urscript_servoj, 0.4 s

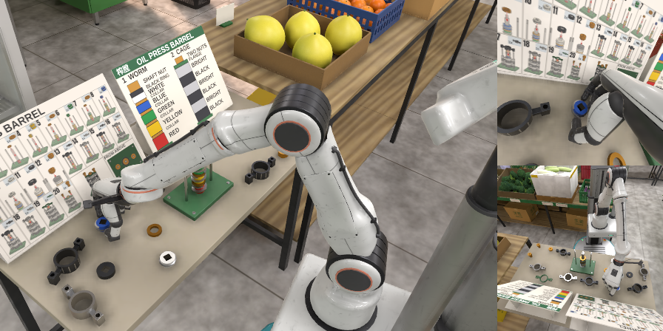R joints -7 22 112 -65 21 95, 704 55 2, 14 20 -97, 82 -57 0, 30, tips 23 30 157, 23 102 159, 9 62 105, -14 57 94, -30 55 85. Torso joints 406. Base. Camera 73 635 959, 27 -69 -67, -91 -41 6
servoj([-0.1296, 0.3863, 1.9576, -1.1345, 0.3594, 1.6644])
rq_move(198)
set_thumb([0.023, 0.030, 0.157])
set_index([0.023, 0.102, 0.159])
set_middle([0.009, 0.062, 0.105])
set_ring([-0.014, 0.057, 0.094])
set_little([-0.030, 0.055, 0.085])
set_torso([0.406])
set_base([0.000, 0.000, 0.0000])

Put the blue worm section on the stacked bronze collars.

servoj([-0.1309, 0.3872, 1.9594, -1.1472, 0.3596, 1.6773])
rq_move(213)
set_thumb([0.024, 0.035, 0.154])
set_index([0.024, 0.096, 0.156])
set_middle([0.009, 0.062, 0.104])
set_ring([-0.014, 0.057, 0.093])
set_little([-0.030, 0.055, 0.084])
set_base([0.000, 0.000, 0.0004])
